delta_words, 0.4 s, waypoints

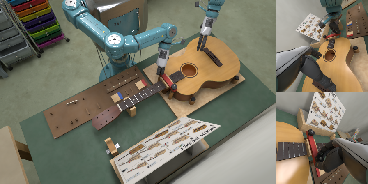R 134 931 601, 0 100 -1, -32 -1 -95, 21, tips 14 27 124, 25 64 126, 6 63 125. L 352 861 752, 0 100 0, 23 0 97, 96, tips 15 12 123, 21 -106 124, 4 -106 125. Base. Camera 1089, 0 89 45, 100 0 0

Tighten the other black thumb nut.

R right 1 tipaway 1 open 6t500496500i500504500m500504500 L right 0 B500500500
